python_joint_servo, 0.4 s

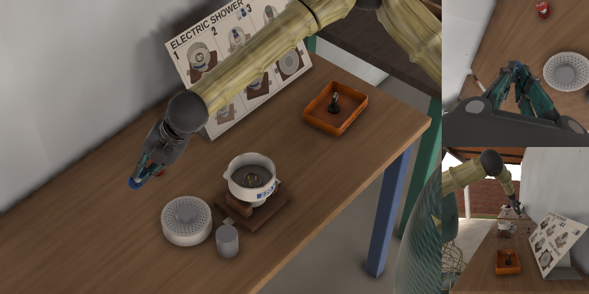R joints 116 5 72 95 -91 -54 -23, 727 301 194, 40 32 -86, -77 -38 -51, 11. Torso joints 545. Camera -161 826 1388, 51 -43 -75, -69 -72 -5
arm.servo_j([2.031, 0.081, 1.256, 1.664, -1.585, -0.935, -0.404])
arm.gripper.move(0.011)
torso.move(0.545)

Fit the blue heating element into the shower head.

arm.servo_j([2.105, 0.225, 1.245, 1.892, -1.605, -0.950, -0.141])
arm.gripper.move(0.000)
